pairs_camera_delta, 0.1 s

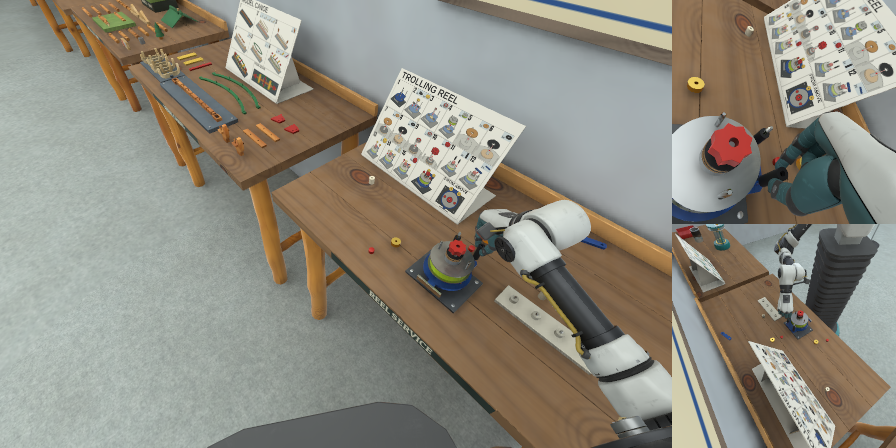R 336 52 740, 0 65 76, -9 -76 65, 3, tips 15 34 124, 16 58 126, 7 45 63, -10 42 56, -22 42 51. Base. Camera 1555, 0 -65 -76

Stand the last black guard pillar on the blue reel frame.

position x=-1 y=+13 z=+14 rotation rx=+0.0 ry=+0.3 rz=-0.3 grip=-3 thumb thumb_x=+1 thumb_y=+10 thumb_z=-3 index index_x=+1 index_y=-10 index_z=-3 middle middle_x=+0 middle_y=+0 middle_z=+0 ring ring_x=+0 ring_y=+0 ring_z=+0 little little_x=+0 little_y=+0 little_z=+0 | base forward=+0 left=+0 turn_left=+0.0
